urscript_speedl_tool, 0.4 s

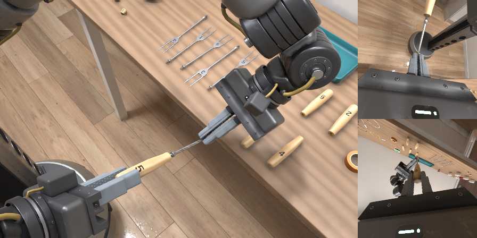R -100 439 187, 65 47 59, -75 53 40, 19. L 25 514 296, -69 70 -21, -53 -29 80, 4. Camera 664, -5 84 54, 100 5 0

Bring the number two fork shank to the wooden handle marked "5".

speedl(in_tool([-0.002, 0.000, 0.000, -0.01, 0.00, 2.09]), a=5) # right
rq_move(255) # right
speedl(in_tool([0.000, 0.009, 0.001, 0.65, 0.00, 0.17]), a=5) # left
rq_move(255) # left
